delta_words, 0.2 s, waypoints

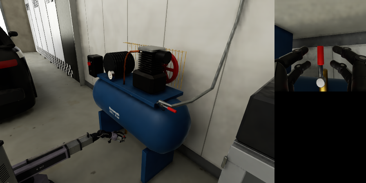R -121 1061 1239, 79 48 38, -44 0 90, 51, tips 19 -32 146, 18 34 146, -18 30 146, -18 -30 146. Camera 1280, 1 40 92, 100 -2 0

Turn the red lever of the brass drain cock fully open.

R left 30 near 16 ccw 2 open 6t500497500i500502500m500505500r500495500
